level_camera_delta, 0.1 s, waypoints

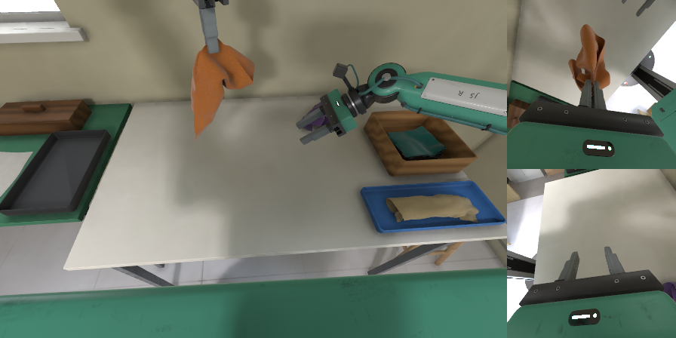R 134 396 423, -77 64 -4, -6 0 100, 50. L -80 180 435, 1 100 0, 40 0 -91, 3. Head -3 53. Camera 572, 0 80 60, 100 0 0

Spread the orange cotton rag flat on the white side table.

R494498497500500499500 L502500503500489500497
